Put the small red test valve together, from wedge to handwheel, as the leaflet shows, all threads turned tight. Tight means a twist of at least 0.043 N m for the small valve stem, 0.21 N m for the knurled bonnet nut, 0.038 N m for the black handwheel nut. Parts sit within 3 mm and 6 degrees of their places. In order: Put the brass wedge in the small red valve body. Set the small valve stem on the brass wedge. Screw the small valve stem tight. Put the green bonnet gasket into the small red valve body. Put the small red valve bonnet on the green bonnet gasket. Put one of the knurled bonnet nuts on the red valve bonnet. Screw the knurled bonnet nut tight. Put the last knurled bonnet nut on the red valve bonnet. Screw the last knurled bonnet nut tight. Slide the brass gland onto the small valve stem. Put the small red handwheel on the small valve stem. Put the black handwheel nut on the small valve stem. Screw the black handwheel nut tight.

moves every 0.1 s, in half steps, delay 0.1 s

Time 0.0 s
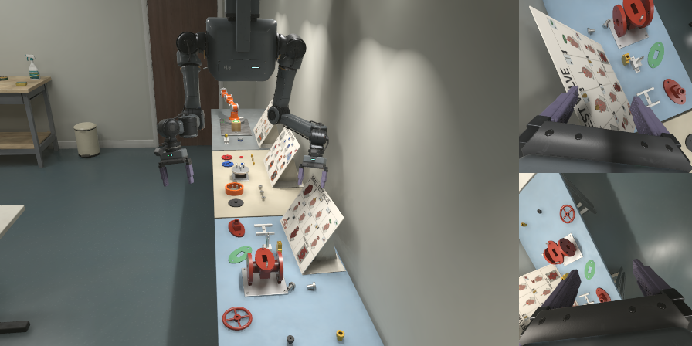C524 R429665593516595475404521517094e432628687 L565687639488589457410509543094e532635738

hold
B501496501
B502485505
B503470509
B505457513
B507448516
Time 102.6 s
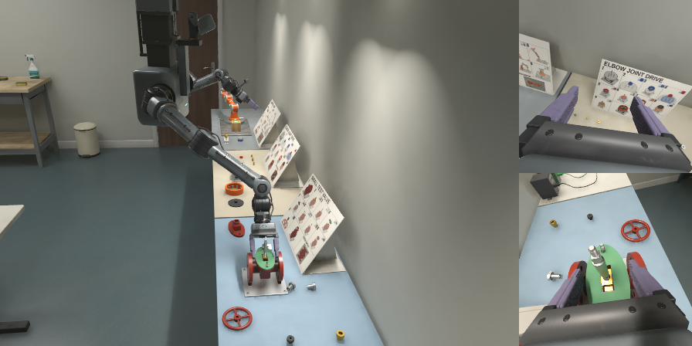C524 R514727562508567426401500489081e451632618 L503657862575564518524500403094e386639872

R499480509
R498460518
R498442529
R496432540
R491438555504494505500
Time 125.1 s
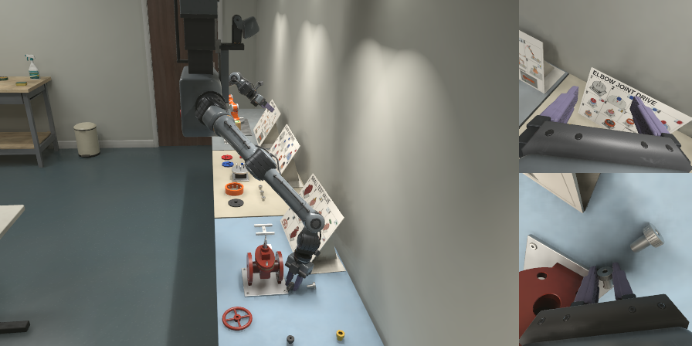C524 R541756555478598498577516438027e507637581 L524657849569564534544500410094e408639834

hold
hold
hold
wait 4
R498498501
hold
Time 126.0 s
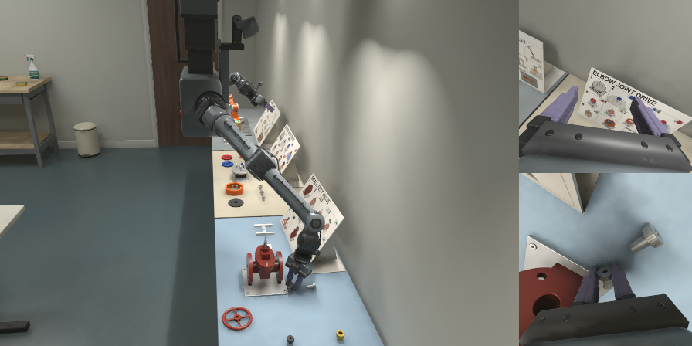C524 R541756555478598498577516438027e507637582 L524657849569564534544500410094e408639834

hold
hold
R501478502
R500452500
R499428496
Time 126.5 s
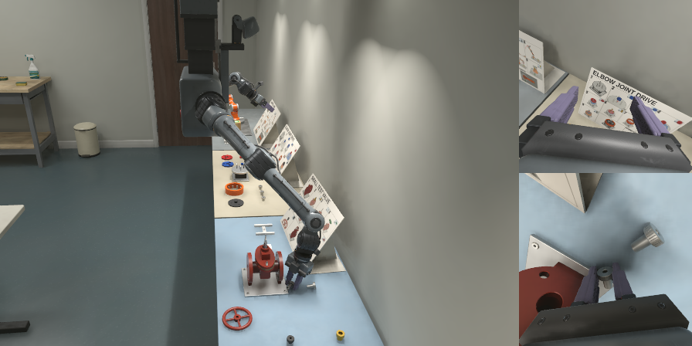C524 R541754556478598498577516438027e506635580 L524657849569564534544500410094e408639834

R499412498
R500402500
R501398502
R498398501
R500398500
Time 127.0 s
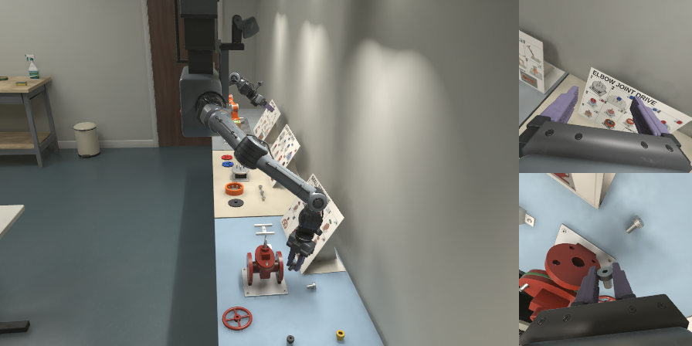C524 R541729555479598498577515438027e497619568 L524657849569564534544500410094e408639834

R500398500
R500402500e475464486
R500422500e488460492
R501444502e497460497
R500454500e500458500 Le500498500
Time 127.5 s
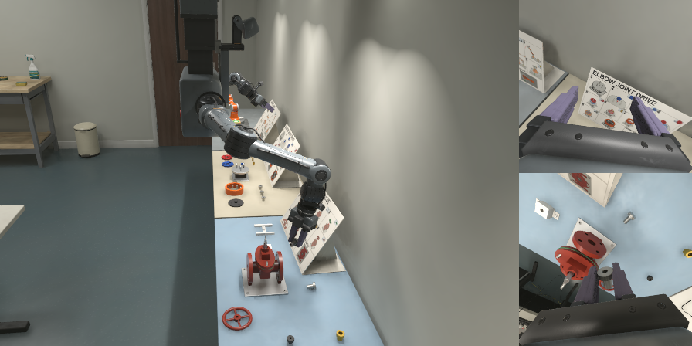C524 R541703555479598498577515438027e489608563 L524658849569564534544500410094e408639834

R500460500e501462502
R502466499e498468501
R500478500e501478502
R500490500e501488502
hold
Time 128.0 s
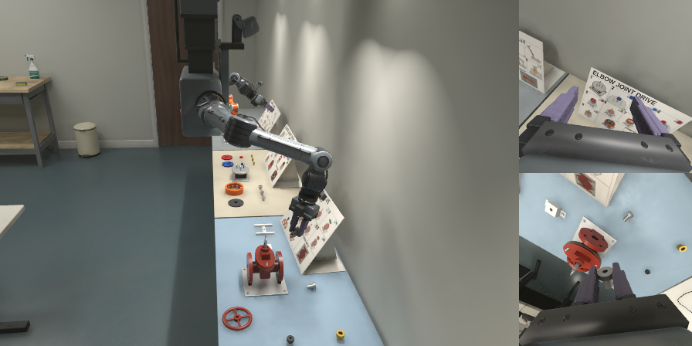C524 R541693555478598498577516438027e489599564 L524658849569564534544500410094e408639834

hold
hold
B498502500
B491507500
R498500501 B481515500
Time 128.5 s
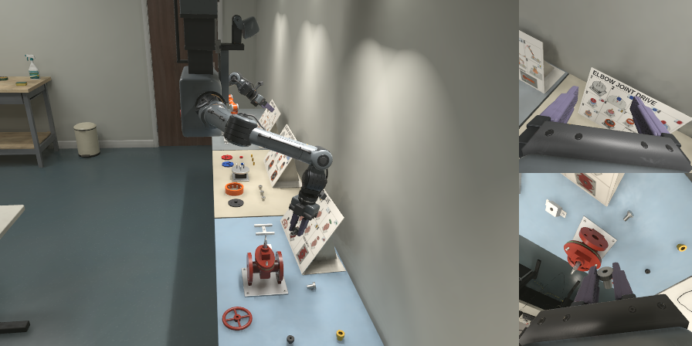C524 R541693555478598498577516438027e489599564 L524657849569564534544500410094e408639835

B471523500
B462530500
B456534500
B454537499
B453537499
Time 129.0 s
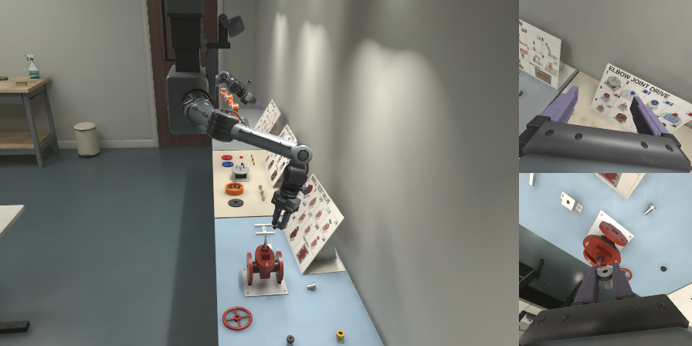C524 R522692567478598498577516438027e470598575 L506657861569564534544500410094e389639846

B455536500
B459533500
B465527500
B474520500
B484513500
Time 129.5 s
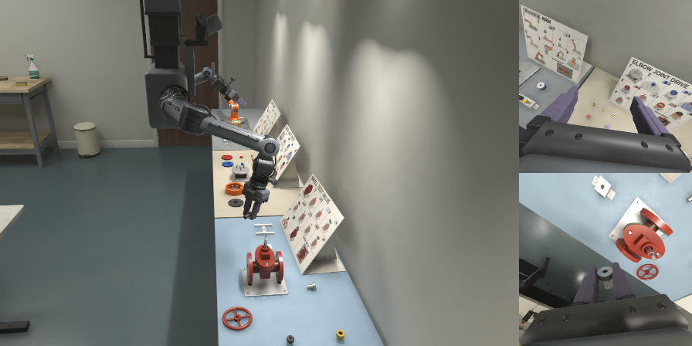C524 R496693584478598498577516438027e444599592 L480657877569564534544500410094e364639862

B494505500
hold
hold
hold
hold
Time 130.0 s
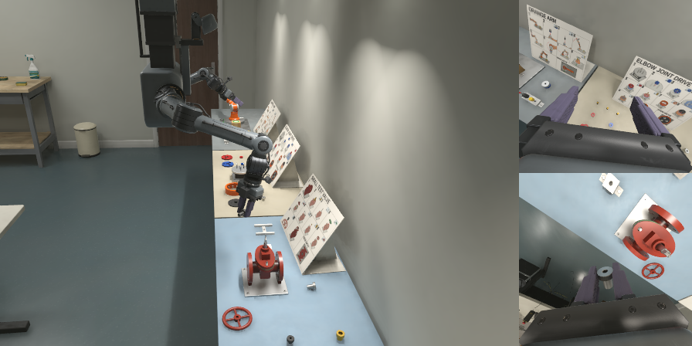C524 R492692586478598498577516438027e440598594 L476658879569564533544499410094e359639865

hold
hold
R504502499496506495500
R506504498490512491500e479518489
R509506496486516486500
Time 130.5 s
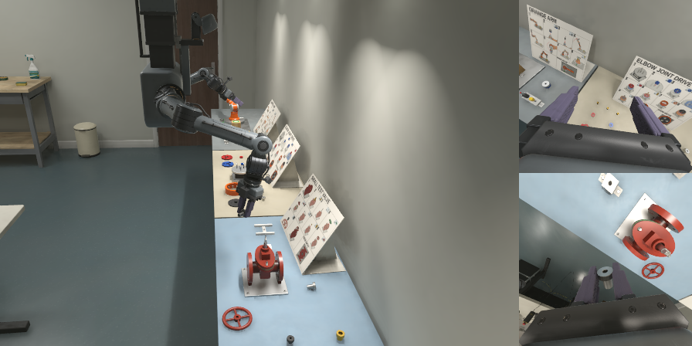C524 R492693586480598497576514436027e439599594 L476657880569564534544500410094e359639865

R511508494484520480500
R513508495483522478500
R513510495483524477500
R515508494485524476500
R512508493485524476500
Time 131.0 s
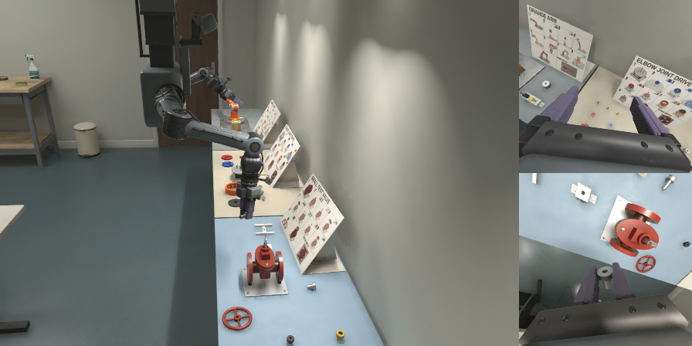C524 R495695585495599485562491422027e430604591 L476657880569564533544500410094e359639865

R512508493486522475500
R513508495488522474500
R513506495488522473500
R513506495488522473500
R513508495489522472500
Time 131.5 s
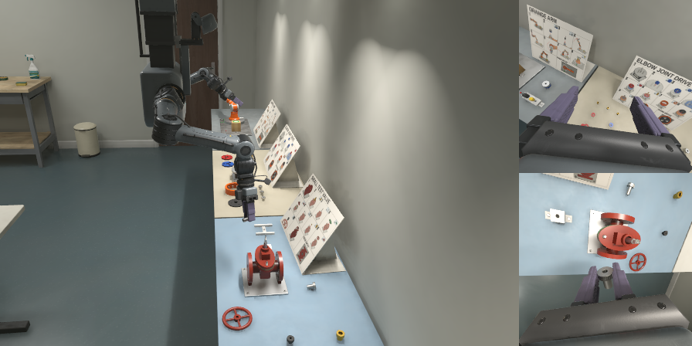C524 R499697583514595471538467414027e421609589 L476657880569564534544500410094e359639865

R513506495491522471500
R513506495491522471500e482504496
R512506493493520471500e482496496
R513506495493518471500
R511504494493520469500
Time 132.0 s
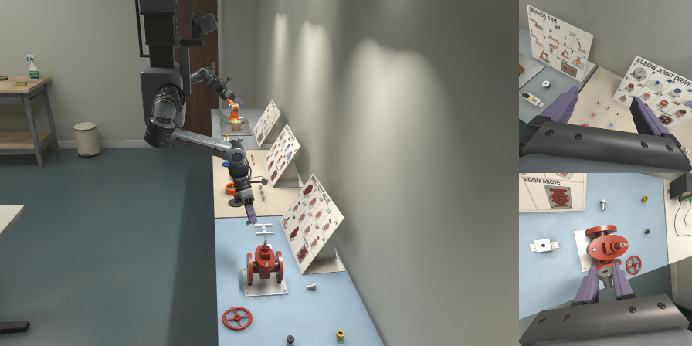C524 R502699581531585458508453412027e415610588 L476657880569564534544500410094e359639865

R511504496494518468500
R511506496496518467500
R513504495496516467500
R513504495496516467500e499494496
R512506498498514467500e506492500
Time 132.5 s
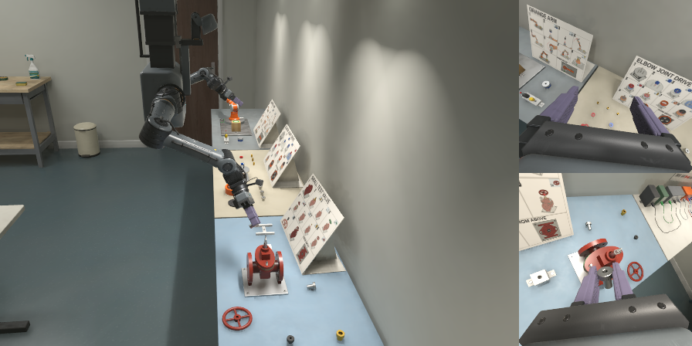C524 R506701580547571447478451416027e412611588 L476657880569564534544500410094e359639865

R512504498498514467500e512494498
R511502496499514464500e518498502
R511504496499512464500
R512504498499510464500
R512502498499510464500
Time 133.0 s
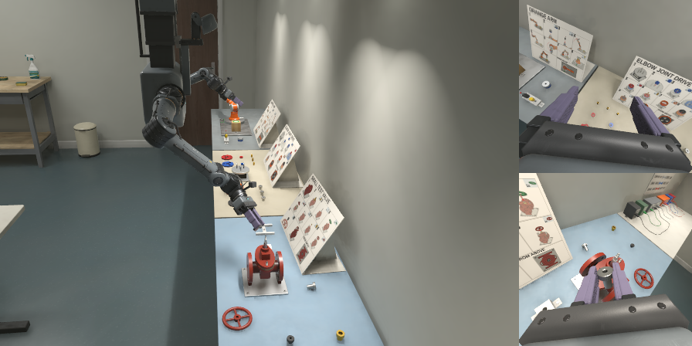C524 R509702579559552439452462421027e416610588 L476657880569564534544500410094e359639865

R511502496501510463500
R511502496501508463500e546536515
R511502496501506463500e547548517
R509504496503506463500e546552521
R512502498503506463500e546558526
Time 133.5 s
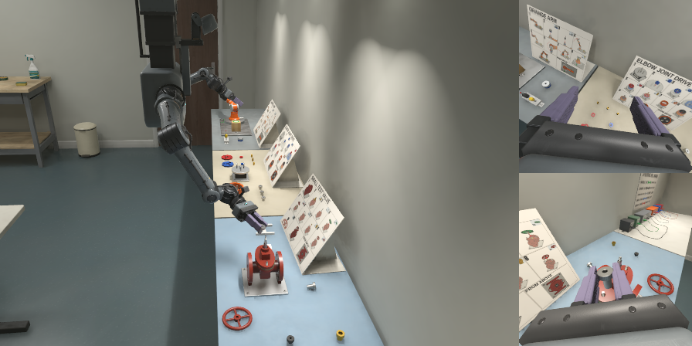C524 R511703578568531434436482426027e428618591 L476658880569564534544500410094e359639865

R510508498502506465500
R506524498502504476500
R502538499500500487500
R500538500
R500530500
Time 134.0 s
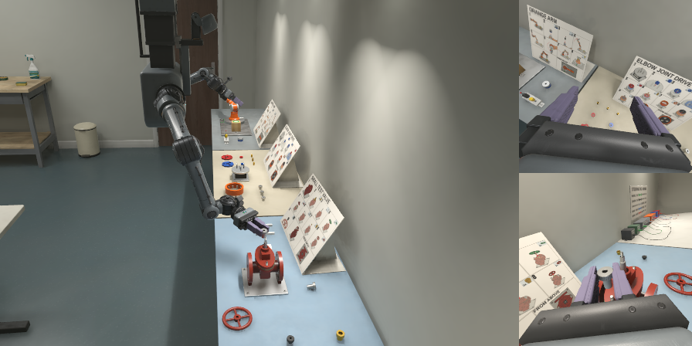C524 R513708577572514432431501427027e438632598 L476657880569564534544500410094e359639865

hold
R500504500
hold
hold
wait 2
R502498499
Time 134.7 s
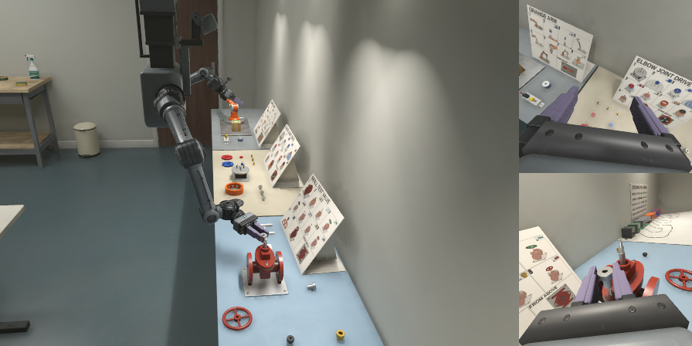C524 R513713577572514432431501427027e439635600 L476657880569564534544500410094e359639865

R504498499
hold
hold
hold
R500504500
R499508498500502500500
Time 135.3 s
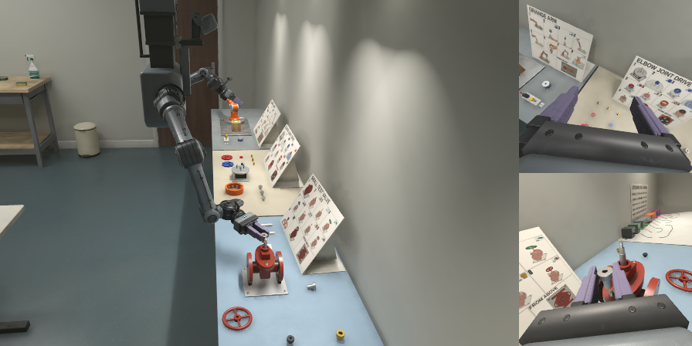C524 R514712577572514432431501427027e439635600 L476657880569564534544500410094e359639865

R499512498
R500512500
R498514501
R500514500
R501512502
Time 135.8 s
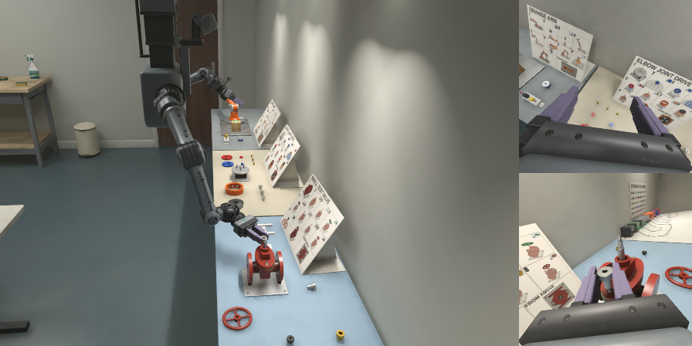C524 R513716577571514431431501428027e440637601 L476657880569564534544500410094e359639865

R501510502
hold
hold
R500502500500500500510
hold
hold
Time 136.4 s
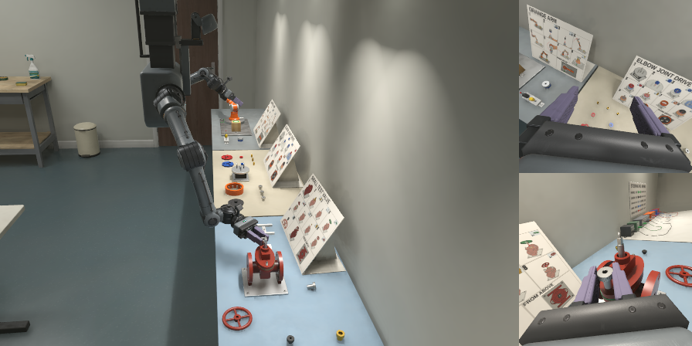C524 R514717577571513431430501428026e441639602 L476658880569564534544500410094e359639865

hold
hold
R500500500505500507500
R500500500507498514500
R501496497510498522500
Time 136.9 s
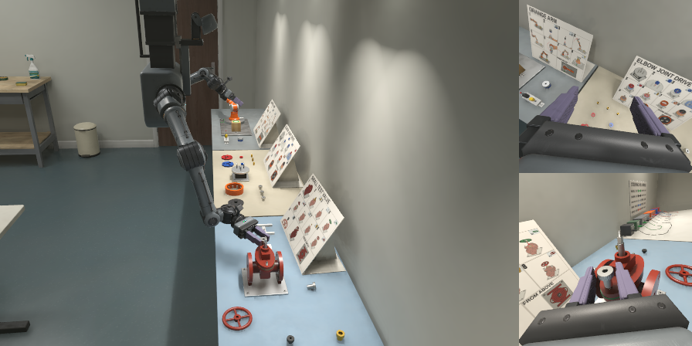C524 R514718577571516431430501428037e440638601 L476657880569564534544500410094e359639865

R500496500514498527500
R498494501516496530500
R499494503516496532500
R499496503518494532500
R499498503518494532500
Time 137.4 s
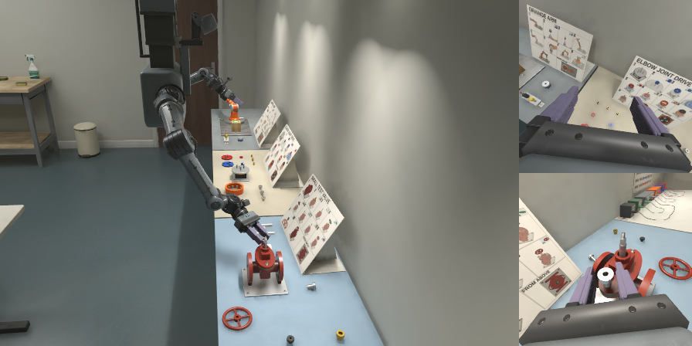C524 R514717577565542437433493426037e430622592 L476658880569564533544500410094e359639865

R496498501516494532500
R496500501518494532500
R497500499518494532500
R497500499518492532500
R498500501518492532500
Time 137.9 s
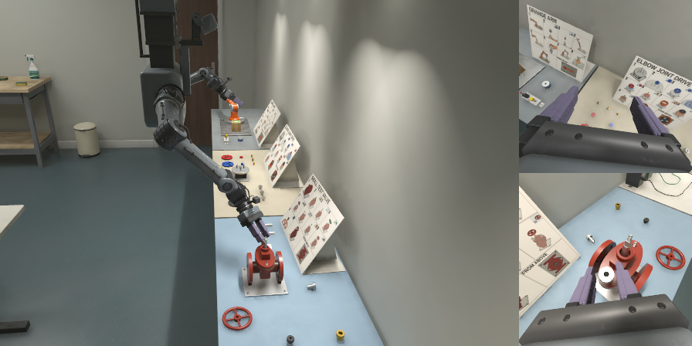C524 R513716578553569450441487420037e424613590 L476657880569564533544500410094e359639865

R498500501518492532500
R498500501520492531500
R498502501519492529500
R498504501519490529500
R498504501519490529500
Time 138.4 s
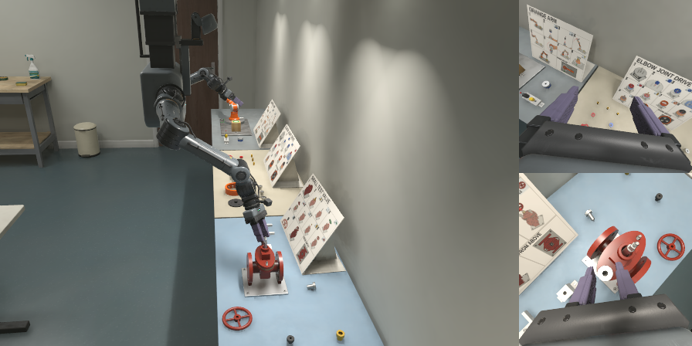C524 R513716578533589468451487414037e428612590 L476657880569564534544500410094e359639865

R500504500521492526500
R500504500521490526500
R500504500521490526500
R501502502520492525500
R501502502515492518500
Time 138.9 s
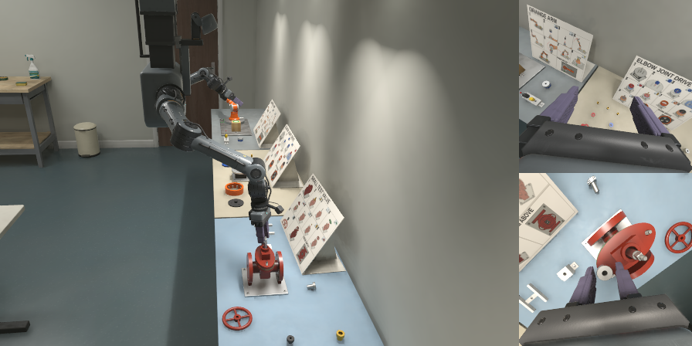C524 R512717578511599489463494407037e439616595 L476657880569564534544500410094e359639865

R498502501511494513500
R498500501507498508500
R500500500503498503500
hold
hold
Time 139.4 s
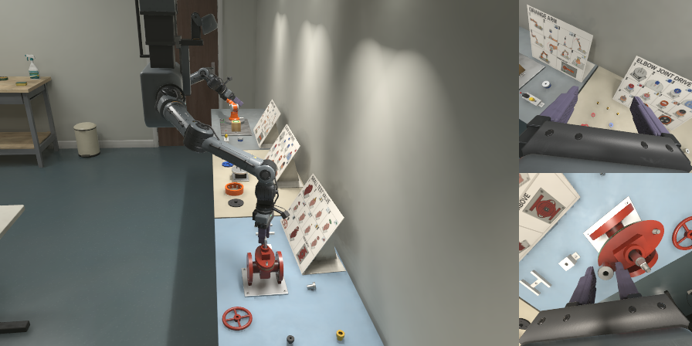C524 R513717578500600500467500405037e448619599 L476657880569564534544500410094e359639865

R500500500500500500463
hold
hold
hold
hold
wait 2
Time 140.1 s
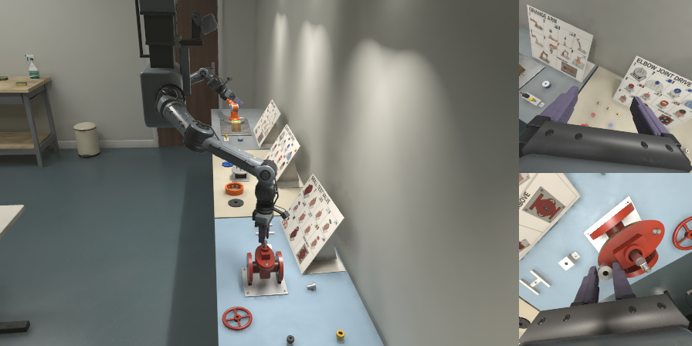C524 R512717578500600500468500405027e448619600 L476657880569564534544500410094e359639865

hold
R499500498498544501500
R499500498501588502500
R500500500500600500500
R500500500498600501500
R500500500500602500500
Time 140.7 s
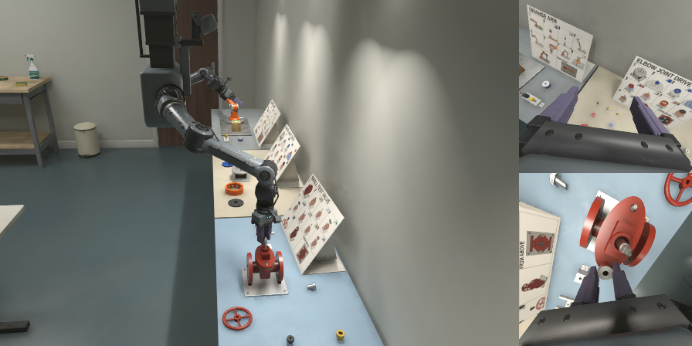C524 R512717578500600500418500442027e448620600 L476657880569564534544500410094e359639865

R500500500500602500500
R500500500500600500500
R501500502500600500500e504504500
R503500501500602500500
R503500501500602500500
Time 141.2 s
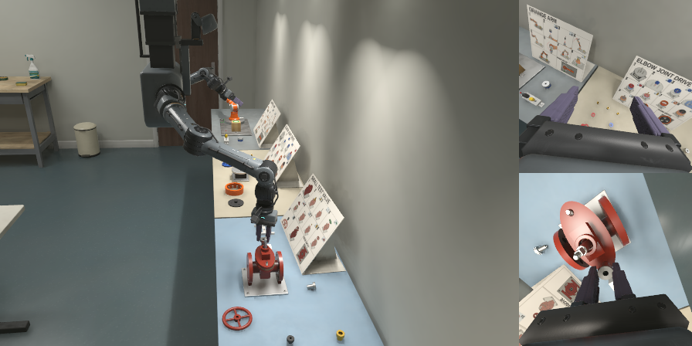C524 R512717578500600500406500535027e448622600 L476657880569564533544500410094e359639865

R503500501502602499500
R503500501502600499500
R503500501500600500500
R503500501500602500500
R504500500499602498500
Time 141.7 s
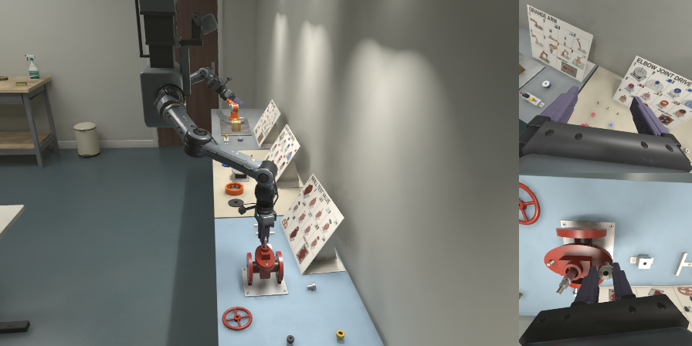C524 R512717578499600500477500597027e447624600 L476658880569564534544500410094e359639865

R504500499499602498500
R504500499499600498500e497502499
R504500499500600500500
R504500499500602500500
R504500499499602498500
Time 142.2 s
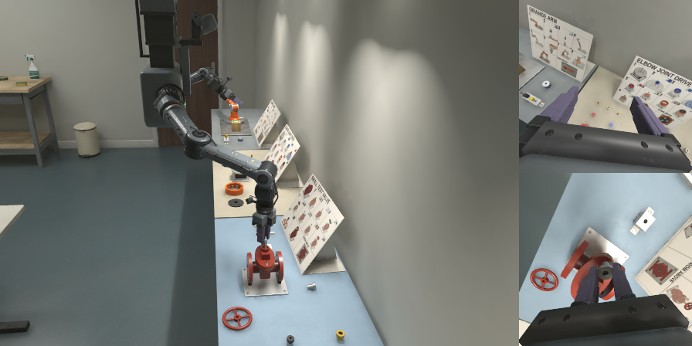C524 R512717579499600501568500573027e447626601 L476657880569564534544500410094e359639865

R503502497499602498500
R503500497499594498510
R501500497500558500509
R501500497500520500500
hold
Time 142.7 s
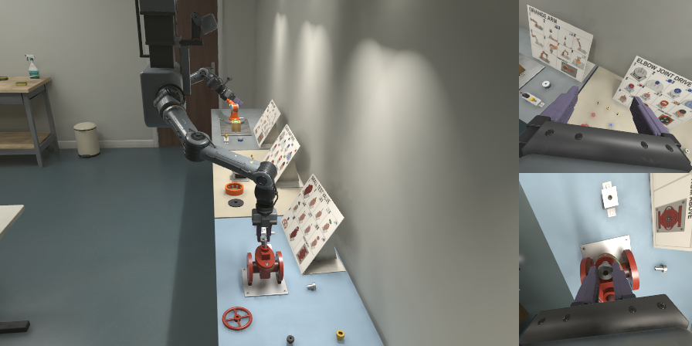C524 R512717578500600501600500507026e447628601 L476657880569564534544500410094e359639865

hold
hold
R500500500500492500500
R500500500500456500500
R500500500500416500500
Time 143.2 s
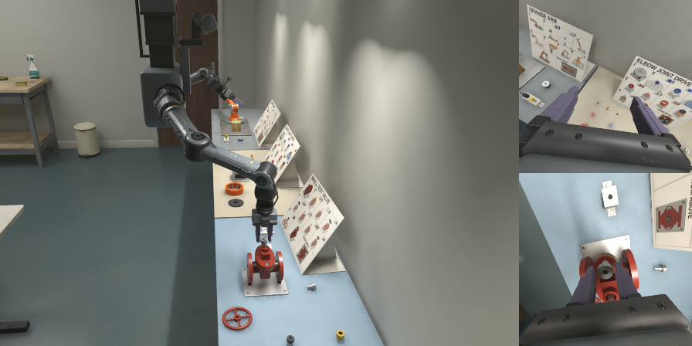C524 R512718578500600500599500514035e447628601 L476657880569564534544500410094e359639865

R500500500500398500500
R500500500500396500500
R500500500499398498500
R500500500500398500500e501486497
R500500500500396500500
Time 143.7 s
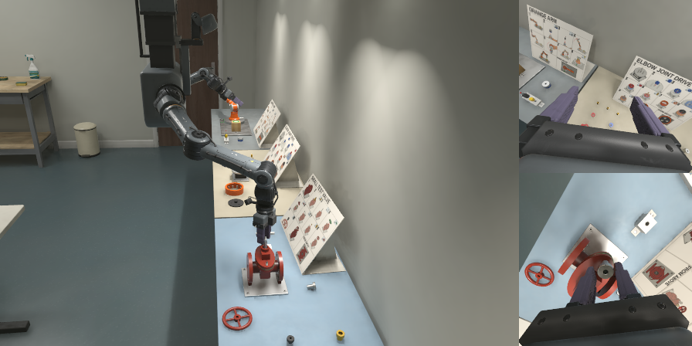C524 R512718578500600500545500589035e447626600 L476657880569564533544500410094e359639865

R503500501500396500500
R498500501500396500500
R500500500500396500500
R500500500500398500500
R500500500500398500500
